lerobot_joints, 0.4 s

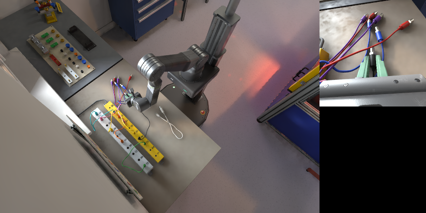R joints 4 65 107 -82 51 -11, 480 -209 17, -7 -76 -64, -100 9 0, 15. Torso joints 507. Base. Camera 808 355 1302, -31 -25 -92, -71 71 5
{"j1.pos": 3.9, "j2.pos": 64.8, "j3.pos": 106.8, "j4.pos": -82.2, "j5.pos": 50.8, "j6.pos": -10.5, "grip.pos": 14, "t1.pos": 506.8, "forward.pos": 0.0, "left.pos": 0.0, "turn_left.pos": 0.0}

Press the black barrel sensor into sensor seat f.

{"j1.pos": 3.8, "j2.pos": 64.4, "j3.pos": 106.9, "j4.pos": -81.8, "j5.pos": 50.8, "j6.pos": -11.1, "grip.pos": 0, "t1.pos": 506.8, "forward.pos": 0.0, "left.pos": 0.1, "turn_left.pos": 0.0}
